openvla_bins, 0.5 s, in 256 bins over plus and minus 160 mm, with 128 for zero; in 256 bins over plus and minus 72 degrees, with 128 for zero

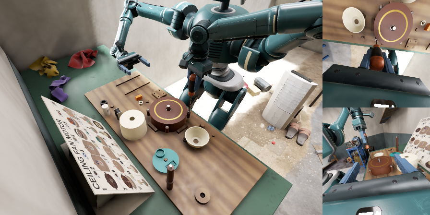R -110 -189 861, 63 54 -56, -77 46 -44, 100. L 127 -91 711, 0 70 72, -58 -58 57, 29. Base. Camera 1485, -1 -71 -71

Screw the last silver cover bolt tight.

128 128 128 128 128 128 231 128 130 130 128 185 186 0 128 128 128
